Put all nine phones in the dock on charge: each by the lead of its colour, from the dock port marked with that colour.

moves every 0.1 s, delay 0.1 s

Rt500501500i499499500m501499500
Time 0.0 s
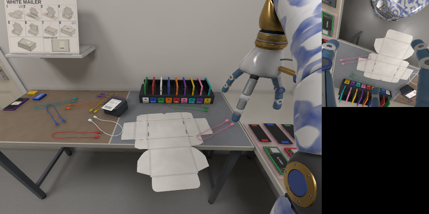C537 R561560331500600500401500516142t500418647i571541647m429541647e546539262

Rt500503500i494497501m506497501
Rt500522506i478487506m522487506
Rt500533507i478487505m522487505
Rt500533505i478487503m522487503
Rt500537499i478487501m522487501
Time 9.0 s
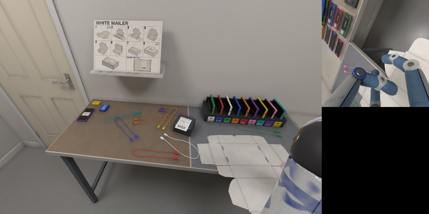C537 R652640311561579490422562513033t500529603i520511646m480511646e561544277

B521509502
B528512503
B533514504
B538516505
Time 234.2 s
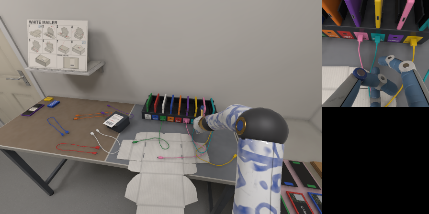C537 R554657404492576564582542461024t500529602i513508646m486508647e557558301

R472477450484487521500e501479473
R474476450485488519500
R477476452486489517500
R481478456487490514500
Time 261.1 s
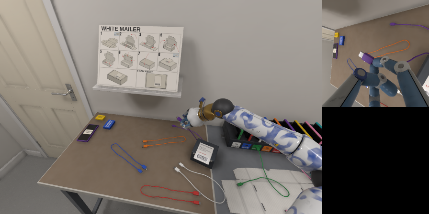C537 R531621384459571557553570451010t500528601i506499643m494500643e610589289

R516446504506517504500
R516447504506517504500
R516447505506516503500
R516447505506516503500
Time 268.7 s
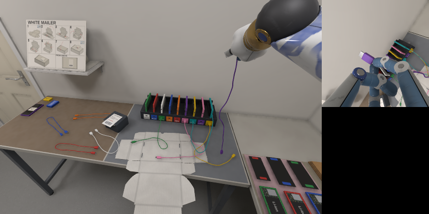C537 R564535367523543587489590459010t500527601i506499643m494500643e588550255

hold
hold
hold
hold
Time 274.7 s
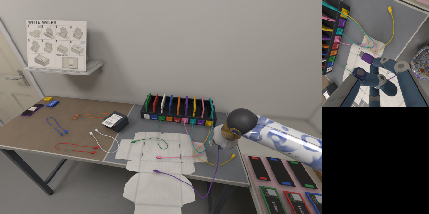C537 R563630353510590543481545413010t500527601i506500643m494500643e612574265

R503527541499500500500e496509536
R504525542499500500500e494511537
R504524542499501500500e493514536
R504524542499501500500e492516536
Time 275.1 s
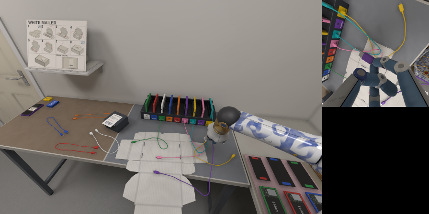C537 R565642371511591541480542411010t500528601i506500643m494500643e609579280

R504524543499500500500e491517535
R505524544499500500500e490519535
R504524543e489522534
R504524543500501500500e487523533
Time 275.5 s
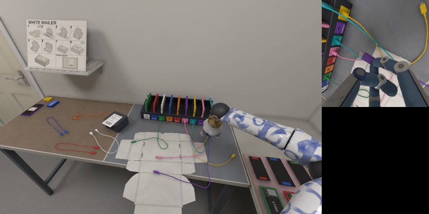C537 R566652387510592538480539410010t500528601i506500643m494500643e605588296

R504524542499501500500
R504522538
R504520534
R504517529501500500500
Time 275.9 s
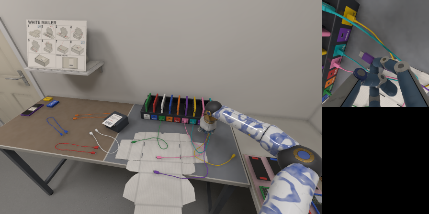C537 R568662403510593536479537410010t500527601i506500643m494500643e598597308

R504515525
R503512520
R503509516
R502507511
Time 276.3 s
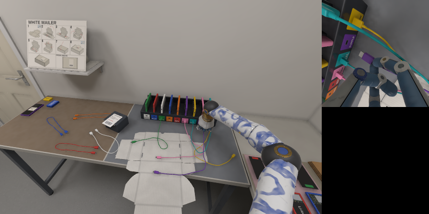C537 R569668413510593536479537410010t500528601i506500643m494500643e593603314

R501504507
R501502503
R500500501
hold
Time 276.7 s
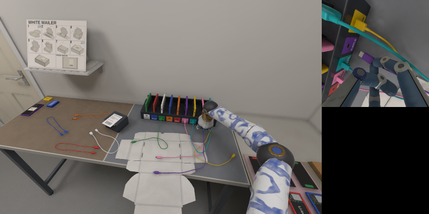C537 R569669414510593537479538410010t500527601i506500643m494500643e592604315

hold
hold
hold
R501500503
R501500507499500500500
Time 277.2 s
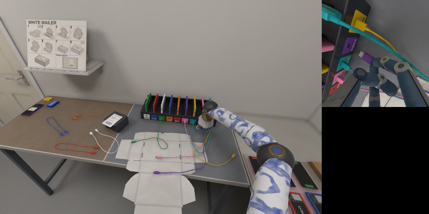C537 R569669414510592537479538410010t500528601i506500643m494500643e592604316

R502500512
R503500514499499501500
R502500512
R501500509
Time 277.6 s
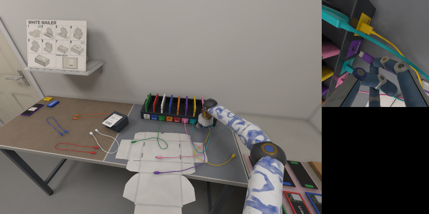C537 R570669419509593535480536409010t500528601i506500643m494500643e587607319

hold
hold
R500499500
hold
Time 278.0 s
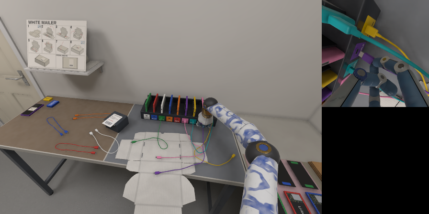C537 R570669421509593535480536409010t500528601i506500643m494500643e586607320

R500500501
R501500505499499500500
R501500509498498501500
R499503508
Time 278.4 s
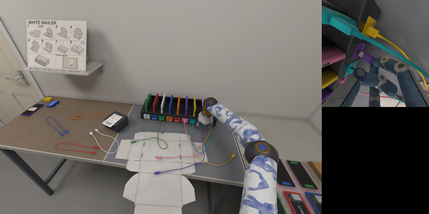C537 R570670423508594534481535408010t500528601i506500643m494500643e583608322

R497505504
R497505502
R497505502
R499502501
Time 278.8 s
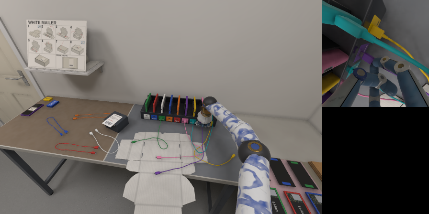C537 R569672424507594534481534408010t500527601i506500643m494500643e581610323

R501499501
R502497504t500500498
R502497507
R501498506t500500499
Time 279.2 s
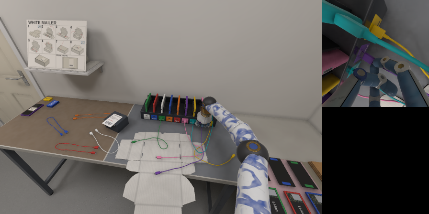C537 R569671425507594534481534408011t500528600i506502644m494502644e579611324

Rt500500501i492495495m507495496
Rm507493495
Rt500500502i492493494
R501500502502500500500
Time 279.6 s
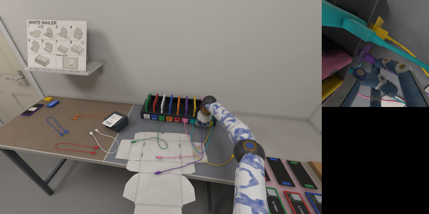C537 R570671426507594534481534408012t500528601i506503644m494504644e578611325

R501500502507500498500
R501501501513499497500e529496484
R501501501516498497500
R501502501517498498500
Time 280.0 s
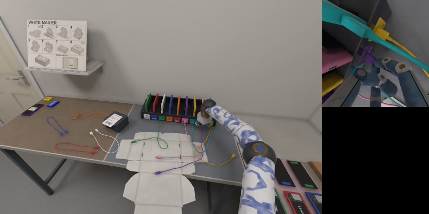C537 R570671426510588547483548414012t500528601i507503644m495504644e588609319

R500502501517499498500
R500502501517499497500t500500498
R500502501517498497500t500500499m505494496
R500502501517498497500
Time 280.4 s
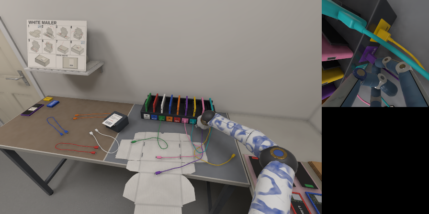C537 R570671426512573567487568428012t500528600i507503644m495504644e597606313

R501502501516498497500t500500501e516511488
R500502501515498498500t500500502i491495494
R500502503510498499500t500500501
R500501505
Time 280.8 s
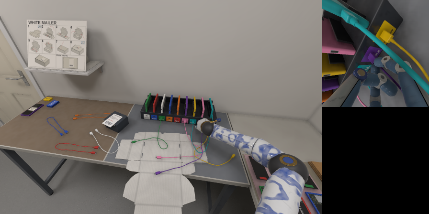C537 R570672426512559580491581442012t500528602i508501644m494502643e602611309

hold
Rt500500498
R501501504
hold
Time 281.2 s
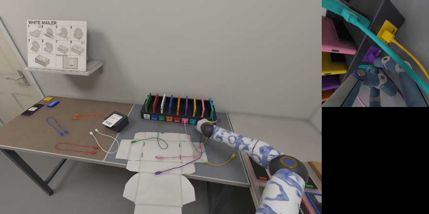C537 R569671426512558580491581443012t500528600i507501643m493502643e602612309

hold
Rt500500501i493496496
R501501505t500500502
R502501509
R504502514
R504502516t500500498m504497498
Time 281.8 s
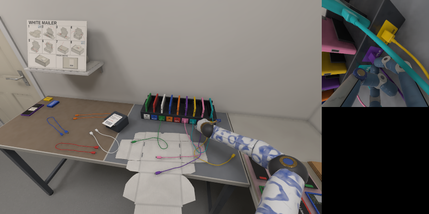C537 R570671427512558580491581443013t500528601i508503643m493503643e601612310

R504502516i496496498
R504502516
R504502515
R503503511
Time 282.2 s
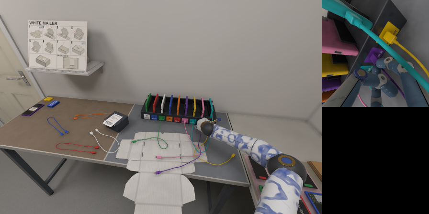C536 R570670428512558580491581442016t500528599i508507643m493508643e601611311

R503504507t500500501i495492498m503495499
R502505504
R501504502
R501503502t500500502
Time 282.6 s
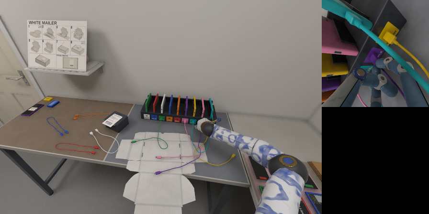C537 R570671427512558580491581443014t500528600i507504643m493505643e602611309

Rt500500501i496496498m504499499
Rt500500498
Rm503498499
Ri507504500m494503499
Ri506503500
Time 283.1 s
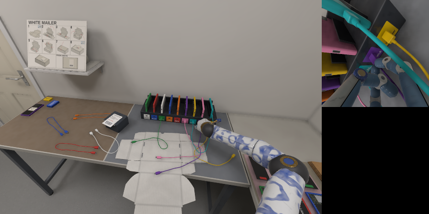C537 R570671427512558581491582443014t500528599i507503643m492504643e602611309

Ri506504499m494504499
Rt500500501i507504501m494504500
Rt500500502i510506504m497502502
Rt500500502i503502503m500500502
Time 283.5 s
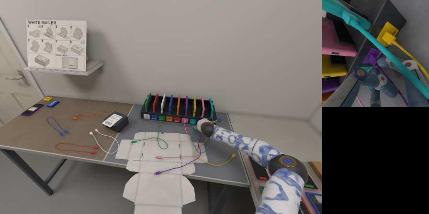C537 R570672427512558581491582443026t500528600i516509644m485509643e602612309

Rt500500502i498500502m503498502
Ri496498502m502499502
Rt500500498m501500502
hold
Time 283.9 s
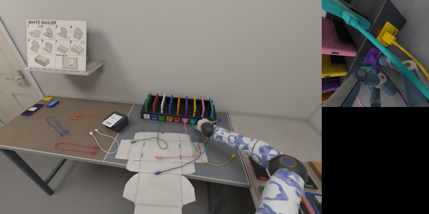C537 R570672427512558581491582443023t500528601i514508646m487508645e602612309

Rm500500501
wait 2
R500496499t500500501
R500492497
R499486492t500500502
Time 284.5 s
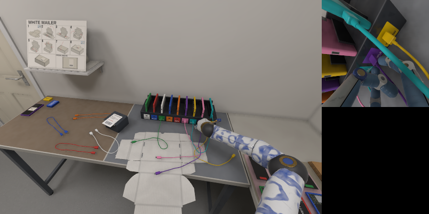C537 R570670427512558581491582443023t500528599i513507647m487508646e602610309

R498481488t500500502
R498473485t500500502
R497469484
R498471487e504481489
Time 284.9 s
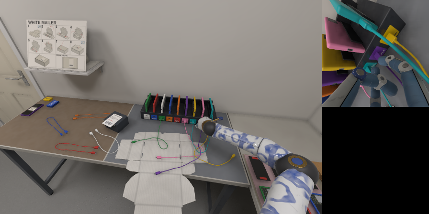C537 R569659420512558581491582443023t500528602i513507647m487508646e604602304

R498477493
R499487498
hold
R500499500
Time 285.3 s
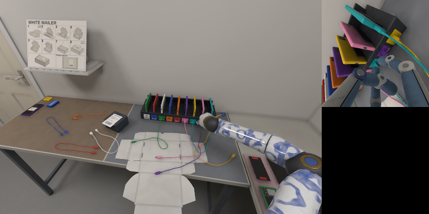C537 R569653419512558581491582443023t500528602i513507647m487508646e605598302

hold
hold
R501499501501500500500
R504496504503498500500
R508491508505496499500e503497495
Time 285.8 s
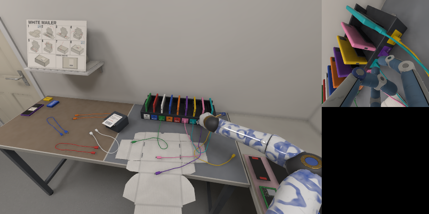C537 R569652419511556582492583444023t500528602i513507647m487508646e605598301

R511486511507493498500e503493493
R514482512509490498500e505492490
R517478511510487497500e507492487
R520475509511485495500e508491484
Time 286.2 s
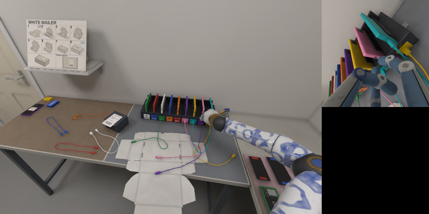C537 R575643425499544590504590456023t500528602i513507647m487508646e607595298

R521475504511482493500e509490481
R523477497510480492500e509490480
R524481488508478490500
R524487478505476488500
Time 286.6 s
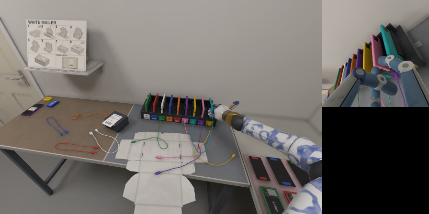C537 R584635424480534592524593471023t500528602i513507647m487508646e610590289

R526493467501474487500e507487477
R528499457497474487500e505486477
R532506446493475487500e504487477
R534511437489476488500e503487478
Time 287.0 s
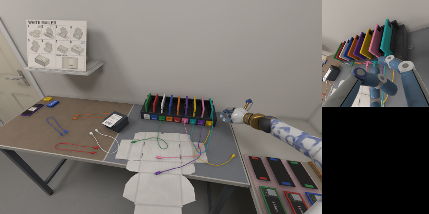C537 R595634406456543579550585482023t500528602i513507647m487508646e613584279

R536513430486477489500e501488479
R536512426483479490500e500488481
R535510424481482492500e499489483
R533506425481485494500e499490485
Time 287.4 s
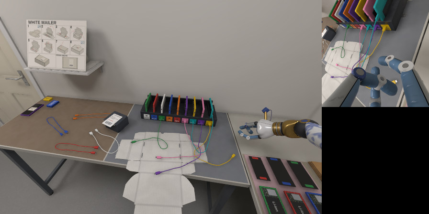C537 R612641370444567548568571481023t500528602i513507647m487508646e613579270

R530503431482488496500e498493488
R525500439483490497500e498494491
R519498450486492498500e499496493
R513498462489495499500
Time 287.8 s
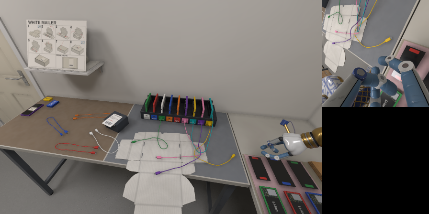C537 R622641345442578526574563476023t500528602i513507647m487508646e613575264

R508498476492497500500
R503498490496498500500
hold
hold
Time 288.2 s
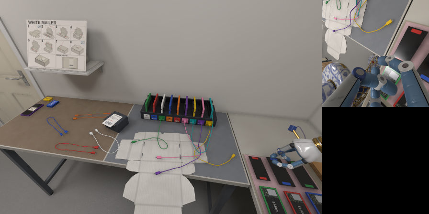C537 R624640340442579520574562474023t500528602i513507647m487508646e612575263

hold
hold
hold
R500500500 B499501500
B496506500
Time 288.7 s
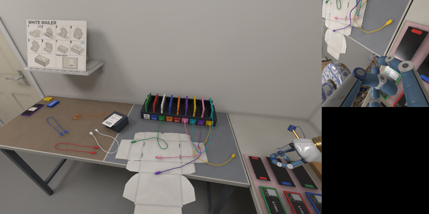C537 R623640340442579520574562474023t500528602i513507647m487508646e612575264

B490514500
B483523500
B477530501
B475534501
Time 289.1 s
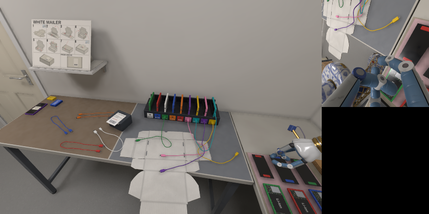C537 R623640340442579520574562474023t500528602i513507647m487508646e612575264

B475533501
B478530500
B483524500
B489515500
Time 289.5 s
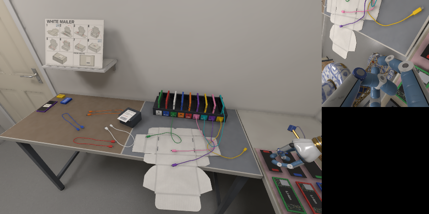C537 R624640340442579520574562474023t500528602i513507647m487508646e614575264

B495507500
B499507500
B501514500
B501524500
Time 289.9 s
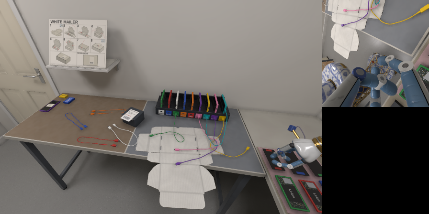C537 R623641340442579520574562474023t500528602i513507647m487508646e612575264

B501534500
B502542499
B502549499
B502554499
